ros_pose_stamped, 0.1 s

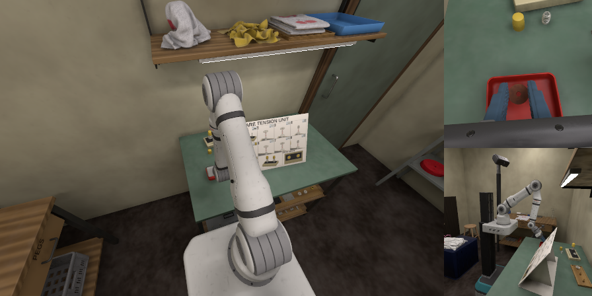R 521 1 51, 68 0 -73, 0 -100 0, 26. Base. Head -18 48. Camera -1 126 809, 64 -21 -74, -31 -95 0
pose: {position: {x: 0.5208, y: 0.0010, z: 0.0514}, orientation: {x: 0.931, y: -0.002, z: 0.366, w: 0.001}}
gripper: {position: 0.0256}
base: {forward: 0.0000, left: 0.0000, turn_left: 0.000}
head: {pan: -0.312, tilt: 0.836}

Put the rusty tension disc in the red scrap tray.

pose: {position: {x: 0.5207, y: 0.0010, z: 0.0491}, orientation: {x: 0.930, y: 0.000, z: 0.367, w: -0.003}}
gripper: {position: 0.0000}
base: {forward: 0.0001, left: 0.0000, turn_left: 0.000}
